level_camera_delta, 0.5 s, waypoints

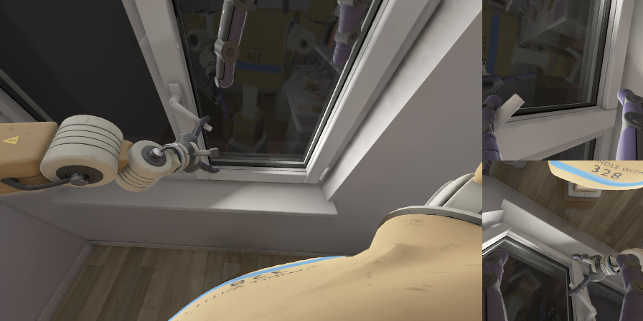R 51 52 188, 0 100 0, -90 0 -43, 126, tips 0 -74 146, 0 74 147. L -90 329 359, 32 53 79, 13 80 -59, 126, tips 0 75 146, 0 -82 143. Camera 1576, 0 74 67, 100 0 0

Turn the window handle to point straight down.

R500500501500500500500 L438533506496489501468i500545511
